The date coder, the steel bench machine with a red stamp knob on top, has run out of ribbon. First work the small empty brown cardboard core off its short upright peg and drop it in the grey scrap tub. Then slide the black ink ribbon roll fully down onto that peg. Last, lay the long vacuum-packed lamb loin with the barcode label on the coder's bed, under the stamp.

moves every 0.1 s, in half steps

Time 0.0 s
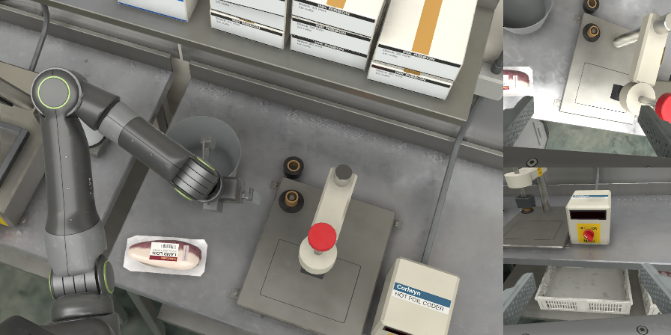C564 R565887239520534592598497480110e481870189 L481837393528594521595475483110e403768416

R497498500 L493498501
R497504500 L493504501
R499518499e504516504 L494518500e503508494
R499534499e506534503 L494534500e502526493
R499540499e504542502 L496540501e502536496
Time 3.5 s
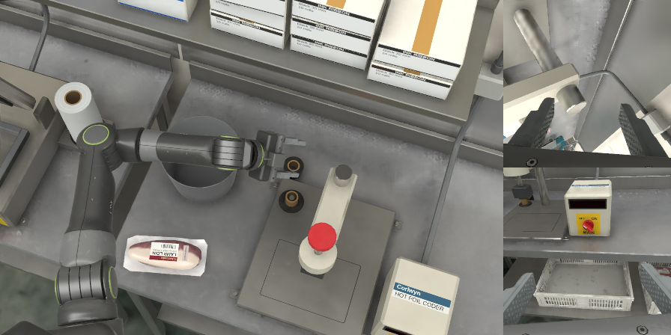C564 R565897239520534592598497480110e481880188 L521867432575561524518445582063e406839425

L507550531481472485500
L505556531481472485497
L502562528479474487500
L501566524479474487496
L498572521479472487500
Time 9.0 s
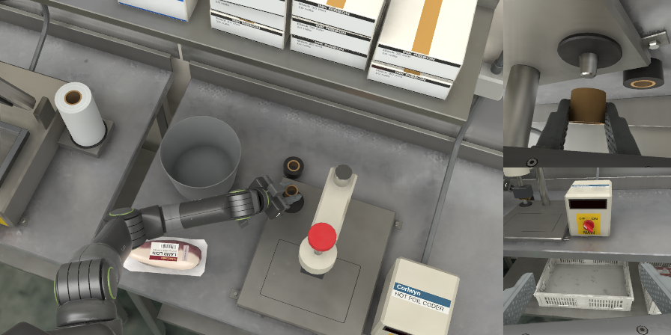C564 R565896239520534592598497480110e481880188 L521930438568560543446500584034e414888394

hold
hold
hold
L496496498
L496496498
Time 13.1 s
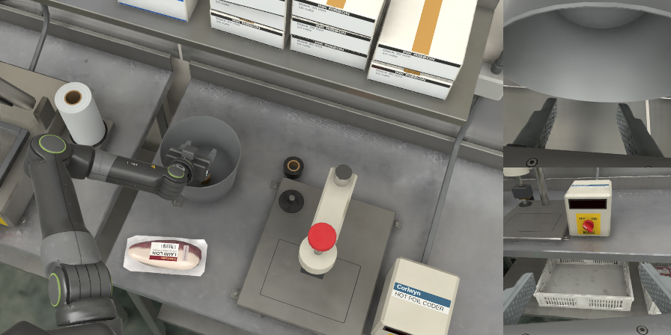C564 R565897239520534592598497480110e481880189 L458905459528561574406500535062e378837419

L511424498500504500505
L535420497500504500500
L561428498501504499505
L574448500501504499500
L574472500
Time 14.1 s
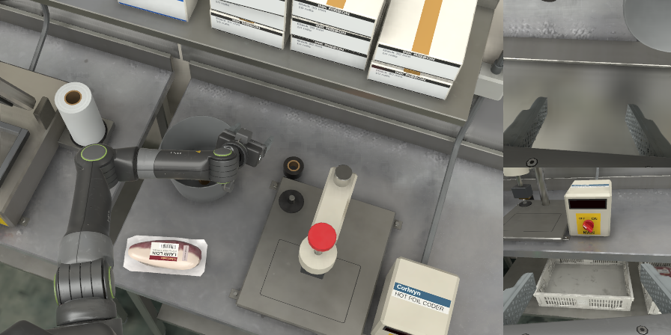C564 R565896239520534592598497480110e481880189 L494886460534560572410500543082e405858418

L575568496503506500500
L560582496504508499503
L544592497503508497500
L533598500501506499500
L527602500501504499500
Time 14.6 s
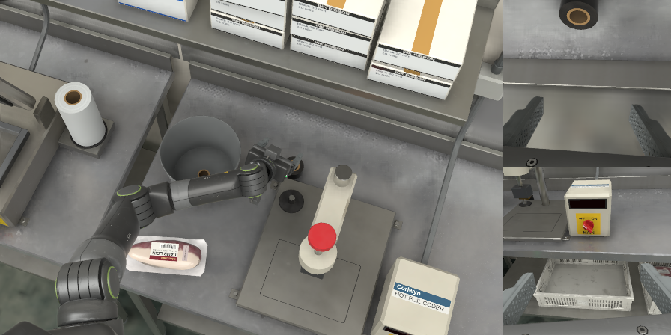C564 R565896239520534592598497480110e481880188 L514910460539559570413500549090e421879403

L521602499501504499500
L513598499501506499500
L507582499
R496498498 L500558500
L497534500500502500500
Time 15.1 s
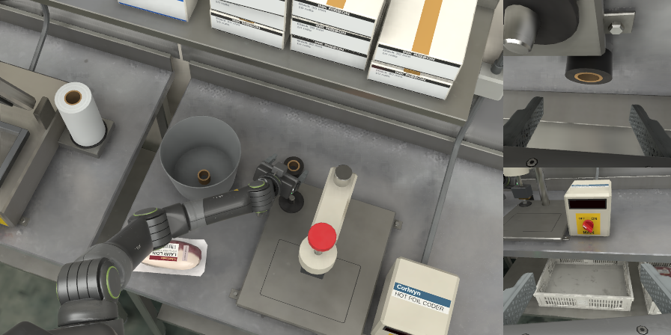C564 R565897239520534592598497480110e481880188 L519934460542558569414500552090e429886393

L497514500
hold
hold
L500506506500500500495
L507516516
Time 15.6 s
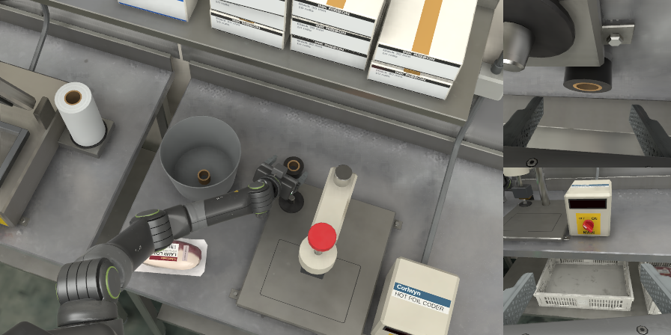C564 R565897239520534592598497480110e481880188 L519936460543559569415500553090e431886393

L515528525501500499494
L519536529
L513534520
L505524509500500500496
L499510501
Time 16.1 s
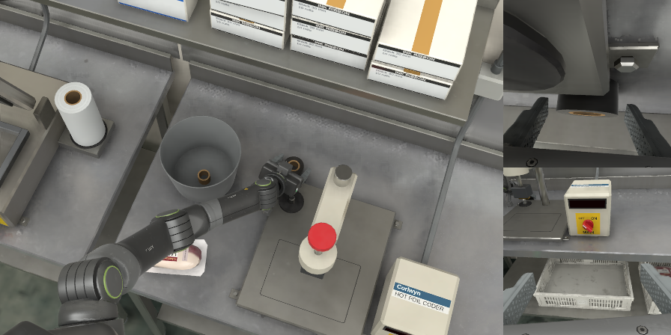C564 R566897239520534592598497480110e481880188 L523945466543558569415500553080e444883391

hold
L496496498
hold
L499496499500500500460
L499496499500500500460
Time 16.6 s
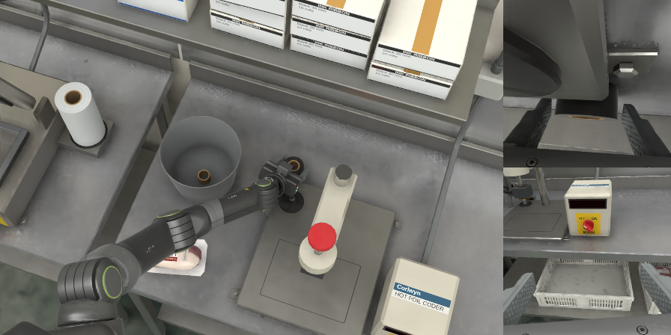C564 R565897239520534592598497480110e481880188 L523946466543558569415500553066e444883391

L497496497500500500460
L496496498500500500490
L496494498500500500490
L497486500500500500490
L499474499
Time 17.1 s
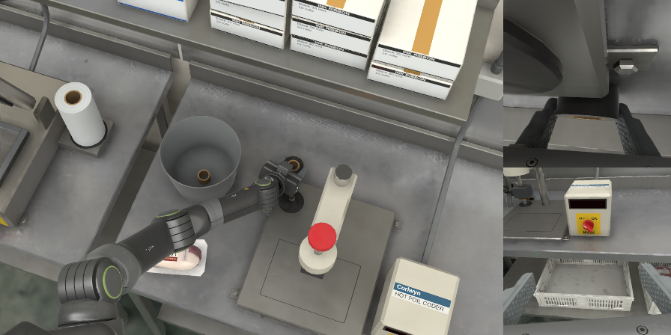C564 R565897239520534592598497480110e481880188 L523945466543558569415500553059e443883391

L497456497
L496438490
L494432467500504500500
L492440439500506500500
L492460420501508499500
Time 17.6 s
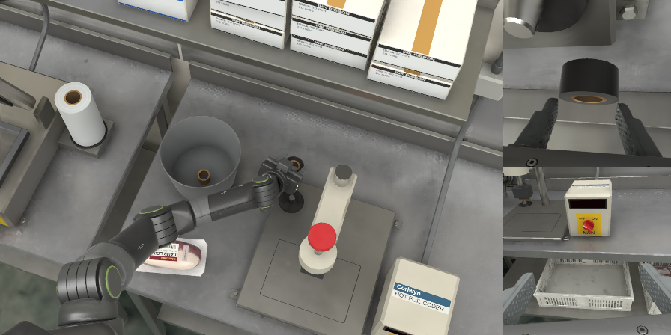C564 R565897239519534592598497480110e481880188 L523930460544559568416500555060e431885394

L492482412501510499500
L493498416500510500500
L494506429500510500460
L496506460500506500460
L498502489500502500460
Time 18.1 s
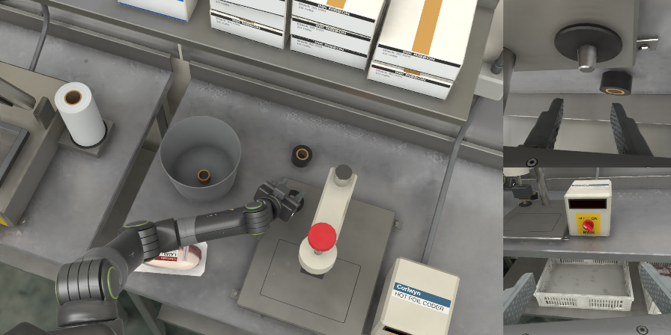C564 R565897239519534592598497480110e481880188 L521929441550558564421500561049e423892388

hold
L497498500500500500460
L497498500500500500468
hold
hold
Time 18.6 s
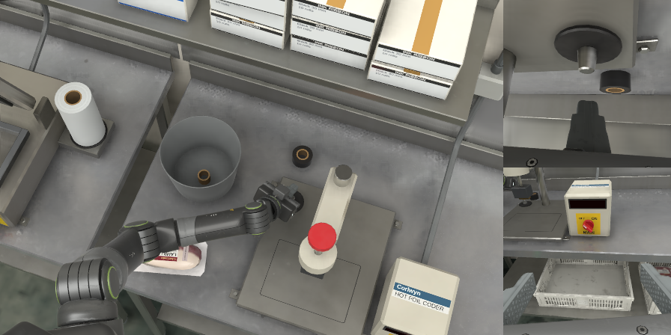C564 R565897239520534592598497480110e481880188 L521929440550558564421500562000e422892388

L501498510500500500540
L505500526499500501540
L511502550497500503540
L517504571496500501540
L522504586496500501540
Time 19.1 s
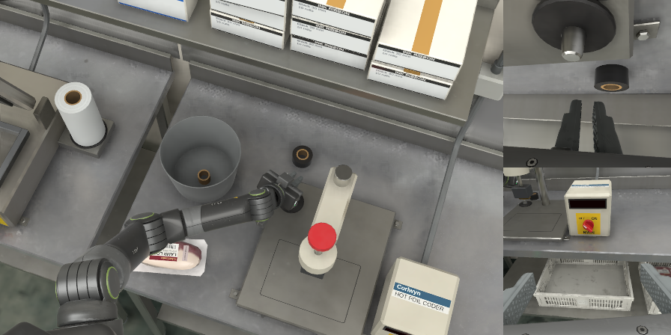C564 R565897239520534592598497480110e481880188 L524930451549560563421500562019e428887393

L524504593496500504540
L522504589496500504540
L518502578497500503536
L511500556497500503500
L506498530
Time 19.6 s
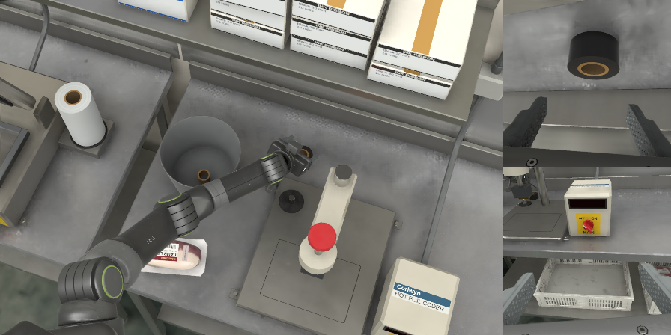C564 R565897239520534592598497480110e481880188 L530932474547564561421500562084e447874399

L500496511
hold
hold
hold
hold
hold
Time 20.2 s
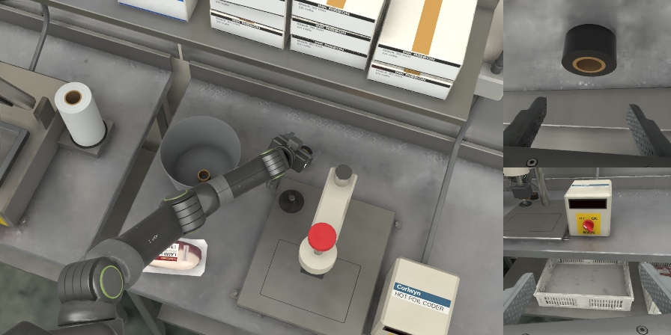C564 R565897239520534592598497480110e481880188 L530932475547564560421500562084e450872399

L499498496
L499498496
L499496496
hold
hold
hold
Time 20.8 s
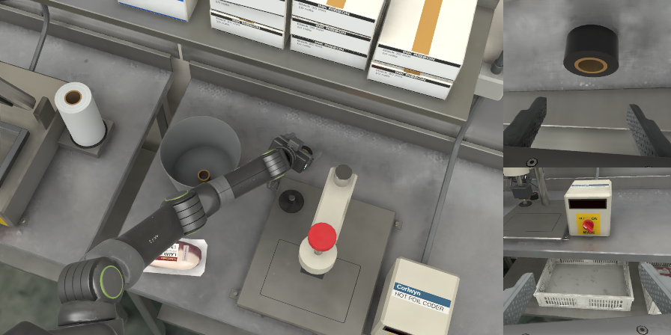C564 R565897239520534592598497480110e481880188 L531932475547564560421500562084e450872399

R497502500 L497502497
R499516499e507514504 L497514497e511512498
R497534497e507532504 L497530497e507532499
R497544497e507542504 L497542497e511540498
R499546499e505540506 L499544499e516536496
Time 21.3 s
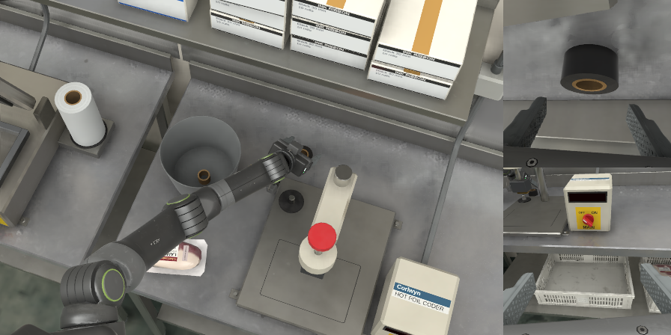C564 R565904239519534592598497480110e481887189 L531939475547564560421500562084e451878398

R497546500e507540507 L497544497e514536495
R497536500e507538504 L496534496e504538499
R497520497e507528502 L496518496e499532501
L496502498e503512500
hold
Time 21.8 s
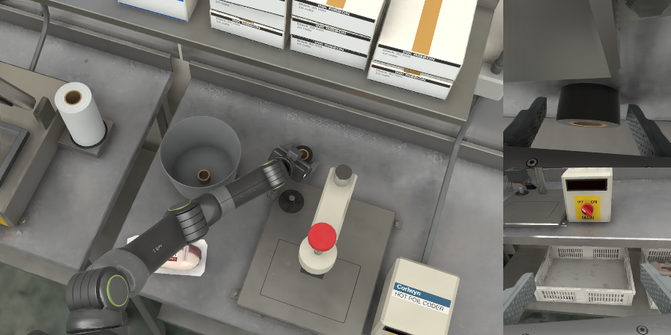C564 R565912239520534592598497480110e481896188 L531947475547564560421500562084e450887399

hold
hold
R497500500
L497498497500500500460
L497498497500500500460
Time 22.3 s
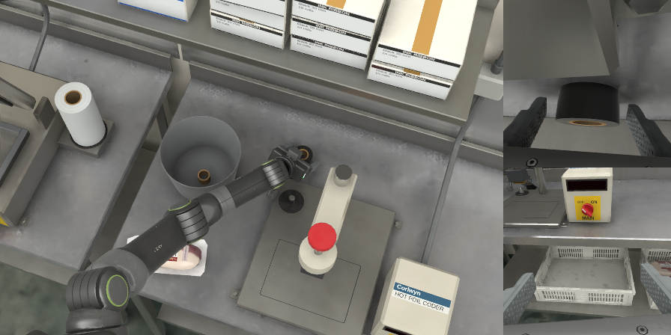C564 R565912239520534592598497480110e481895188 L531947475547564560421500562084e451887399

L497496497500500500460
hold
L497496497500500500460
L497496497500500500460
L496496496499500499490
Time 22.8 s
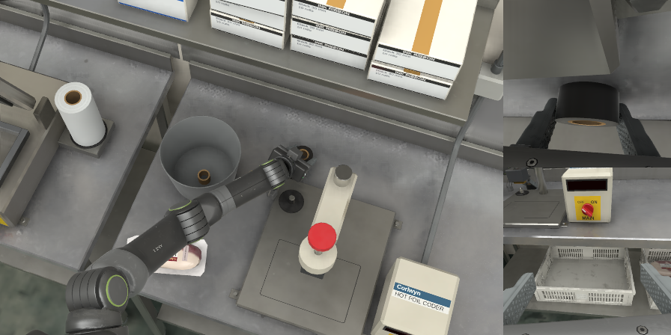C564 R565912239520534592598497480110e481895188 L531947475547565560421500562058e451887399

L496496496500500497490
L496490498501500499490
L497478497
L496458496
L493432487500502500500
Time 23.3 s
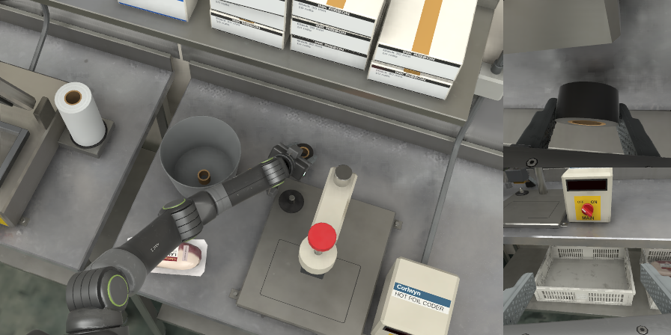C564 R565912239519534592598497480110e481895188 L531941475547564560421500562058e447888400

L488424467500510500500
L480440431500520500500
L475464403500526500500
L471482390500528500500
L473494391500528500500
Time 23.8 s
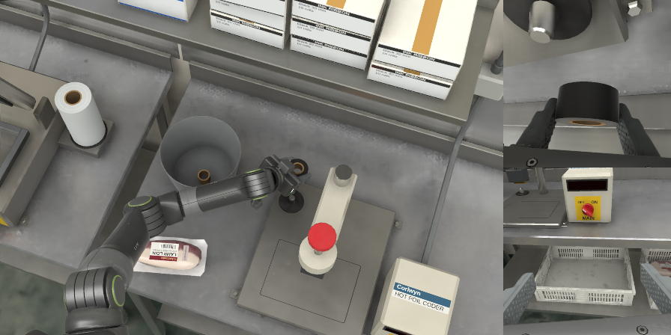C564 R565912239520534592598497480110e481895188 L525930452558564550435500576058e425893404

L477502402499528499500
L482508422499522499500
L488514451500514500500
L494514476
L496506490500502500500
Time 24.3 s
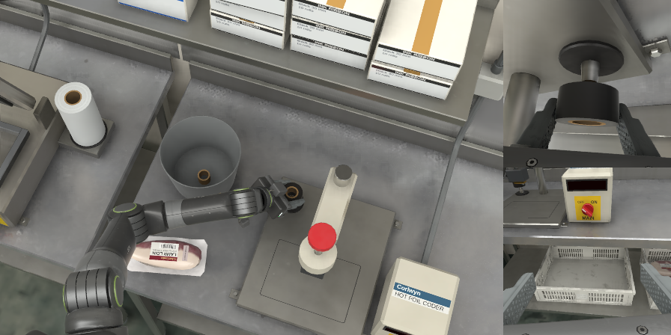C564 R565912239520534592598497480110e481895189 L522932438565564541447500585058e414897401

hold
hold
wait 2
L499498501
L499500501
hold
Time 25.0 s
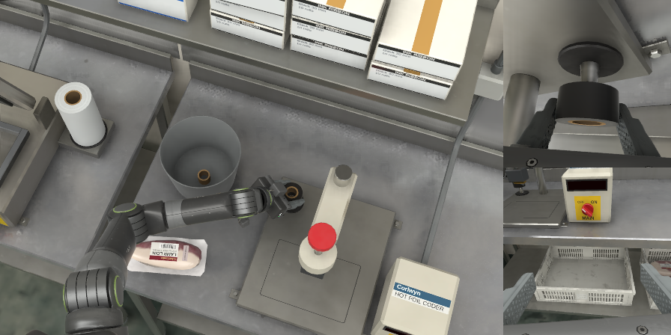C564 R565912239520534592598497480110e481895189 L522933438565564541447500585058e414897401

hold
hold
L499506499
L500516500
L501522499
L501524499
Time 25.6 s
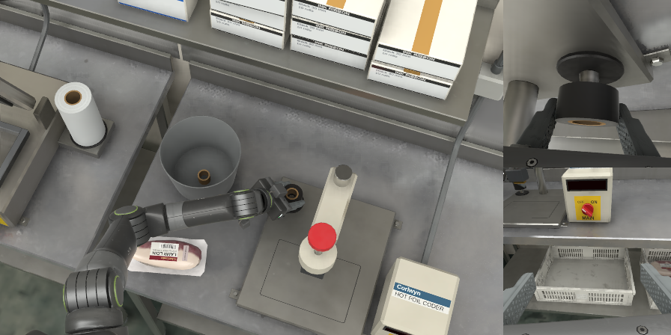C564 R565912239520534592598497480110e481895188 L522936438565564541447500585058e415898400

L499524499
L496522498
L496522498
L497524500
L497516500
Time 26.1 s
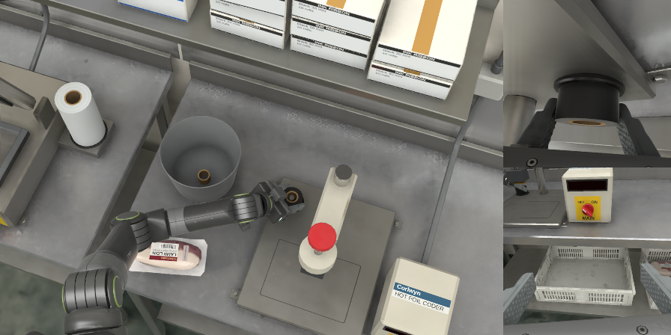C564 R565912239520534592598497480110e481895189 L522941438565564541447500585058e416900397

hold
hold
L497510500
L497504500499500501518
hold
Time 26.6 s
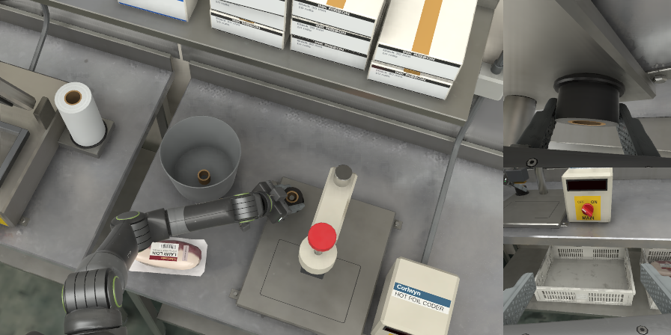C564 R565912239520534592598497480110e481895189 L522941438565564541447500585058e416900397

hold
hold
L497502500
hold
L496496498
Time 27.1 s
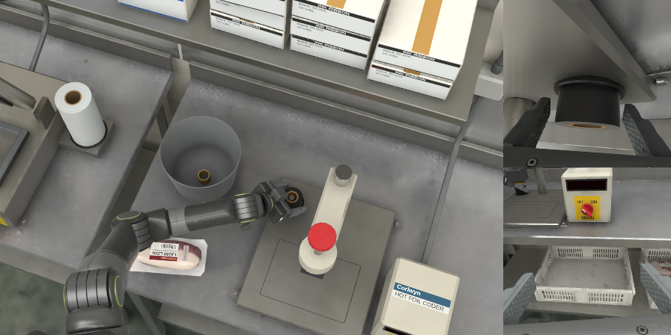C564 R565912239520534592598497480110e481895188 L523942438565564541447500585076e416900397

hold
hold
hold
R499498499
R499490499e506490503 L499490499e504494499
R497478497e506478503 L499476499e504480499
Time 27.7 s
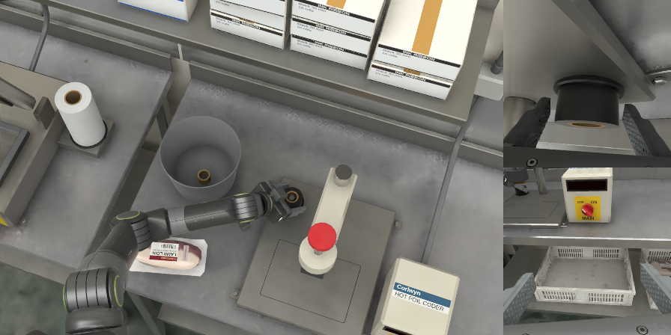C564 R565911239519534592598497480110e481895188 L522941438565564541447500585076e416900397

R496464498e506464503 L497462500e504466499
R496454498e506456503 L497452500e506458500
R499446499e507454502 L499448499e504456502
R499452499e506456503 L499454499e506460500
R497458500e506458503 L499456499e504460499
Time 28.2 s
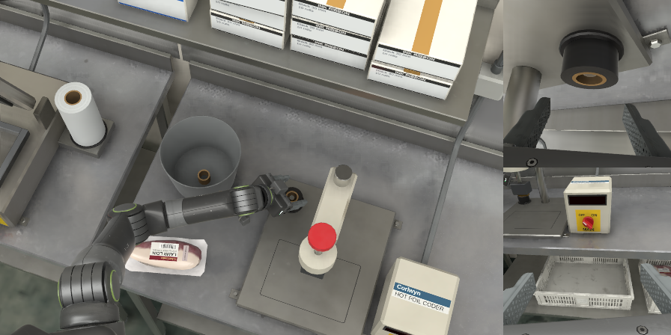C564 R565900239520534592598497480110e481884188 L522930438565564541447500585076e415889398

R497460500e504458504 L499458499e506460497
R497458500e507456504 L497458497e506460497
R499456499e507456504 L497456497e506460497
R497458497e507458504 L497458500e506460497
R497462497e504458504 L497460500e506462497
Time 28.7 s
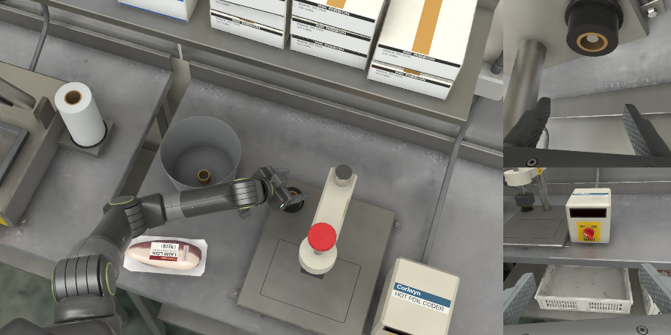C564 R565888239520534592598497480110e481872188 L522918438565564541447500585076e415877398

R497464500e505458506 L499462499e507462496
R497468500e505458509 L499468499e507464493
R497480500e505472506 L499482499e507478493
hold
hold
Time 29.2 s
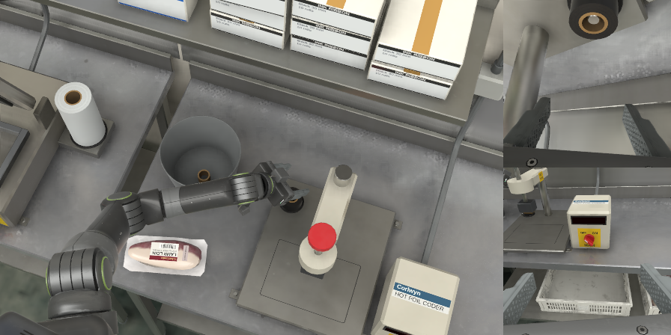C564 R565881239519534592598497480110e481865189 L522911438565564541447500585076e416870397

R499498499
hold
hold
L488496490500502500505
L475496476500504500509
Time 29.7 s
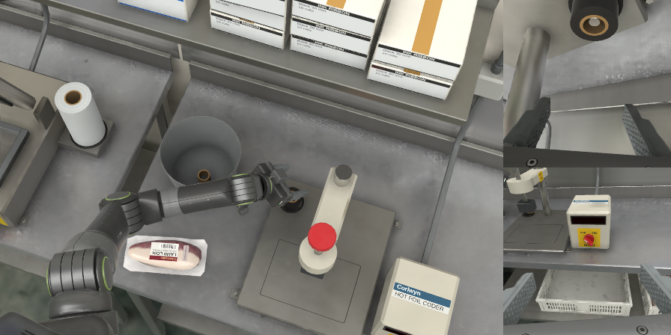C564 R565881239520534592598497480110e481865189 L521911437565565540448500585076e414870397

L459498462500508500500
L441500448500512500513
L427502439500516500500
L419506433500518500505
L415510435499518501500
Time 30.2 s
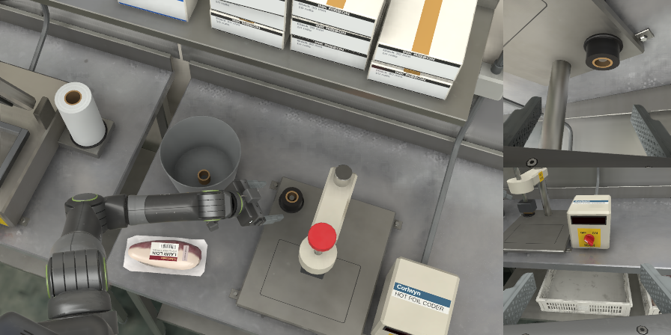C564 R565881239519534592598497480110e481865188 L505912423569565532458500591094e395869396

L412512440499518501504
L407514444500520500500
L406516448500520500505
L405520454499518501500
L402522460499518501504
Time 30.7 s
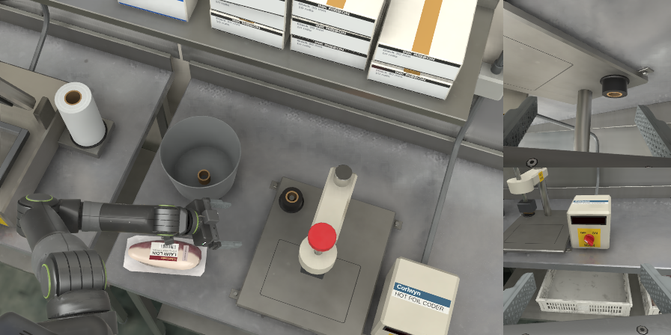C564 R565881239519534592598497480110e481865189 L478917407573566518476500597107e369861393

L401524464500518500500
L401526470500518500503
L407528477499518501500
L413528480499516501500
L427524486500514500500
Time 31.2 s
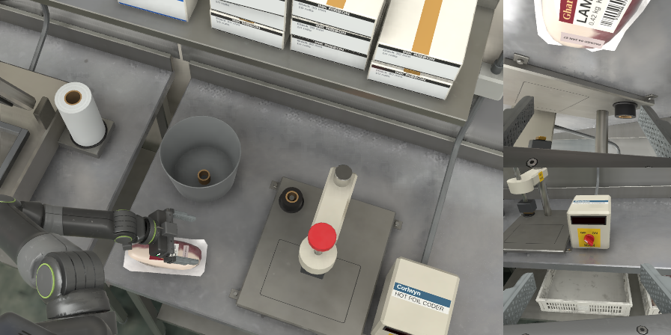C564 R565881239520534592598497480110e481865189 L452925400575566506492501600110e351849387

L444518492500510500500
L455514496500508500500
L456514494500508500500
L456516494501508501500
L452516495501510501500
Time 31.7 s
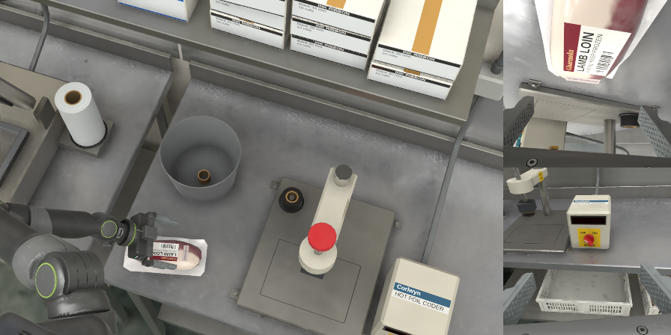C564 R565881239520534592598497480110e481865189 L440929398574567500500500600110e346845384

L448518497500510500500
L448518500500508500500
L456514500500508500500
L467510500
L480506499500502500500
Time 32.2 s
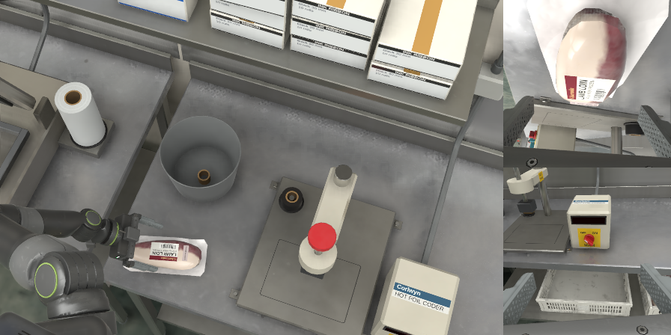C564 R565881239520534592598497480110e481865189 L429933398574567495506500600110e343842382

L493502498500502500500
hold
hold
L497512500
L499528499
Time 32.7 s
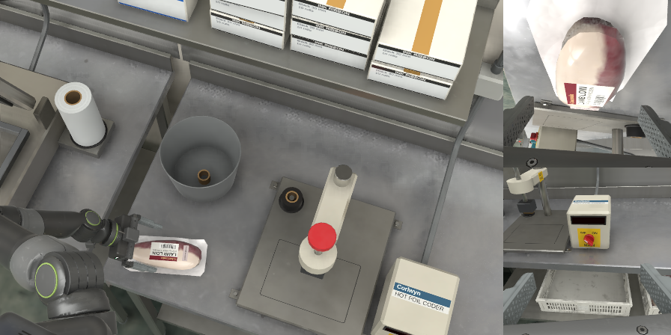C564 R565881239520534592598497480110e482865189 L428936398574567495507500600110e343844382

L506546497
L513556499500502500500
L514548498
L510532499
L504516499
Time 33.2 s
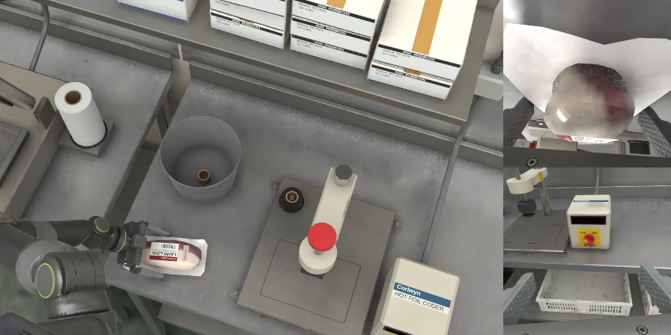C564 R565881239520534592598497480110e481865189 L432947398574567494508500600110e349856377

hold
hold
hold
L497498500500500500492
hold
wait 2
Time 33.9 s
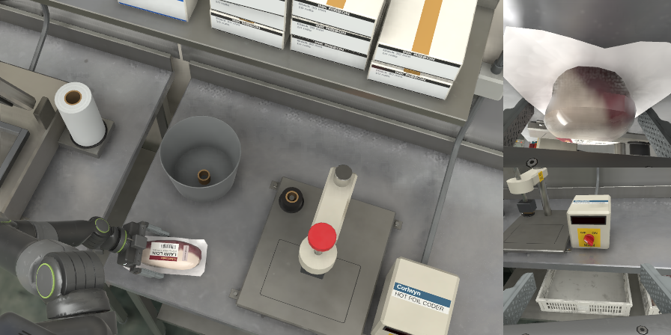C564 R565881239520534592598497480110e481865189 L432948398574567494508501600105e349856377

hold
L497500500500500500492
hold
L499500499500500500492
hold
hold
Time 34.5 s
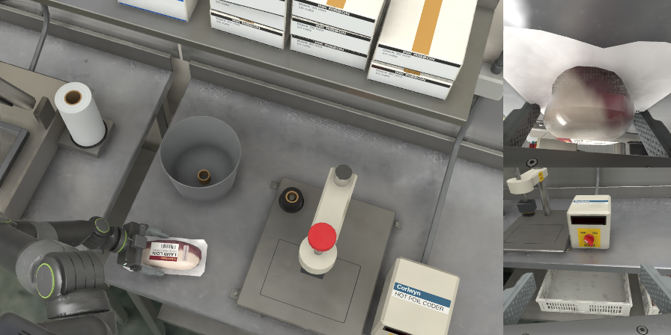C564 R565881239520534592598497480110e481865189 L432947398574567494508500600097e349856377

L499498499
L499490499
L499478499
L499460501
L497448500
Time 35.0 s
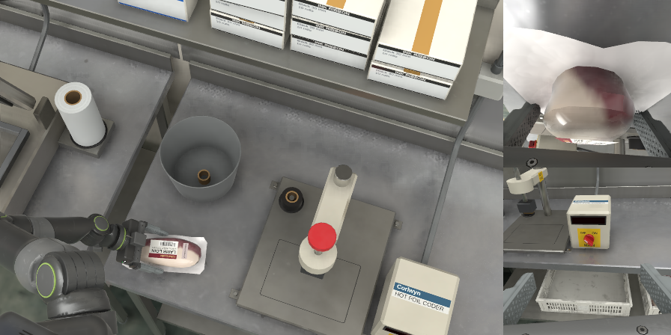C564 R565881239520534592598497480110e481865189 L432942398574568494508501600097e347852379

L497454497
L497470497
L499484499
hold
hold
hold
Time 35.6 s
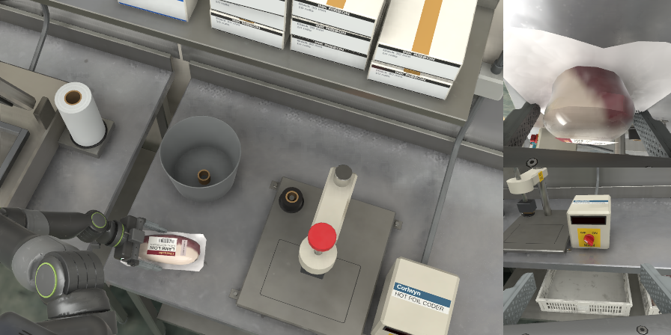C564 R565881239520534592598497480110e481865189 L432937398574567494508501600097e345846381

L499496499500500497500
R497498497 L500496497
L510498496
L524498494500502500500
L548496490500504500500
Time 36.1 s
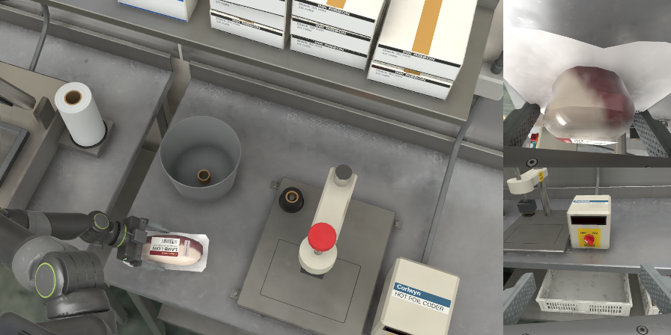C564 R565881239520534592598497480110e481865189 L434937397574567493508501600097e346848381

L570496487501506499500
L588496483500506497500
L597496481499508499500
L598496482500508500500
L598496482500508500500
